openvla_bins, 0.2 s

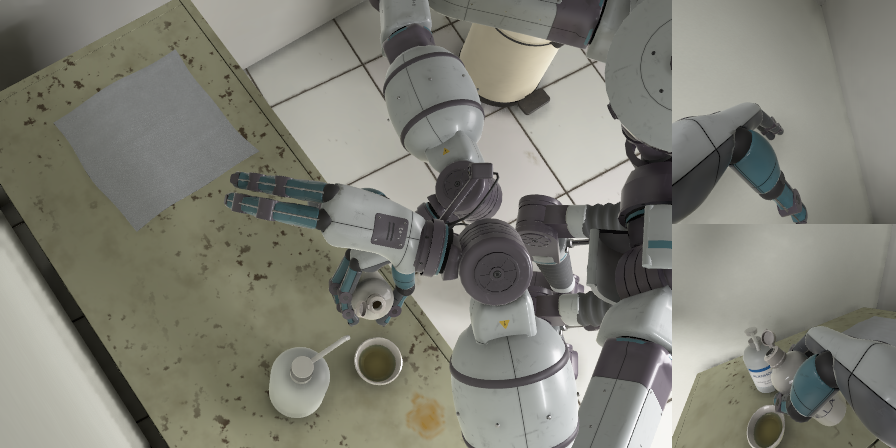R 49 142 1491, -18 89 42, -98 -14 -13, 27, tips 20 33 151, 31 80 153, 6 80 153. L -61 -32 1098, -79 -19 58, 58 9 81, 119, tips 21 14 152, 30 -128 154, 6 -130 155. Camera 1565, 9 -35 -93

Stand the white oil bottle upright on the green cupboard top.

106 119 128 109 127 108 25 128 128 128 128 128 128 128 128 128 128 128 128 128 128 128 254 128 128 128 128 128 128 128 128 128
